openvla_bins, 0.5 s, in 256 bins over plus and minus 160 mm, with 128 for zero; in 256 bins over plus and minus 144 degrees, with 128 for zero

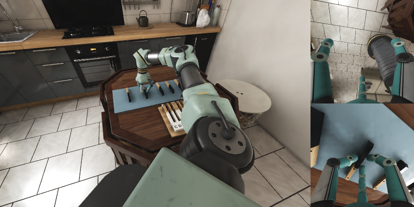R -75 -83 836, 0 73 69, -95 21 -22, 26, tips 0 -21 147, 18 10 147, -18 10 147. L -491 101 205, 0 73 68, 56 -57 61, 142, tips 0 82 147, 71 -41 147, -71 -41 147. Base. Head -56 43. Camera 1297, 0 -73 -68

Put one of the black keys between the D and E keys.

128 128 128 128 128 128 19 128 134 127 122 125 128 134 124 128 128 128 128 128 128 128 255 128 128 128 128 128 128 128 128 128 128 128 128 128 128
